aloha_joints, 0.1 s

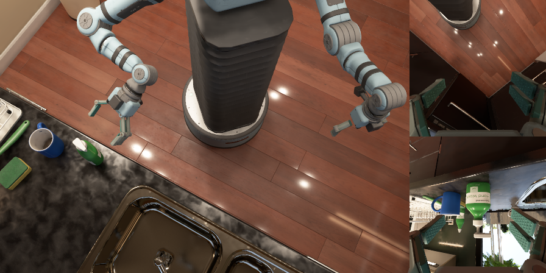R joints -17 65 127 0 -97 93, 331 -548 116, 38 -78 -50, 90 44 0, 120. L joints 68 0 46 0 -114 0, 552 212 125, 0 0 -100, 0 100 0, 120. Torso joints 401. Camera 778 -322 1141, -31 8 -95, 28 96 -1
[1.185, 0.000, 0.800, 0.000, -1.985, 0.000, 1.00, -0.298, 1.137, 2.217, 0.005, -1.686, 1.624, 1.00, 0.401]

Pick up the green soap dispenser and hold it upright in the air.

[1.188, -0.001, 0.794, -0.001, -1.982, 0.001, 1.00, -0.251, 1.044, 2.083, -0.054, -1.585, 1.547, 1.00, 0.401]
